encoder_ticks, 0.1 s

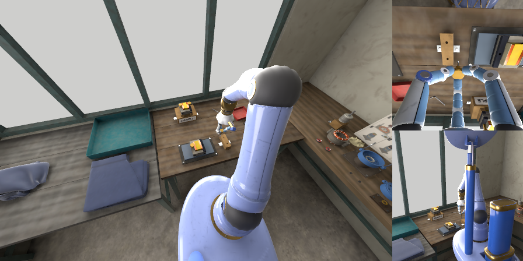R joints 15 25 7 111 -4 45 -76, 482 -63 133, 0 0 -100, 32 95 0, 19, tips 0 -16 146, 16 9 146, -15 9 146. Torso joints 538. Base. Camera 15 143 755, 61 -7 -79, -11 -99 0
2215,2329,2132,3308,2000,2557,1182,19,0,-16,146,16,9,146,-15,9,146,538,0,0,2048

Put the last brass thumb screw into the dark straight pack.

2235,2309,2195,3329,1970,2562,998,4,0,-1,138,-3,-1,135,5,-3,134,538,0,0,2048
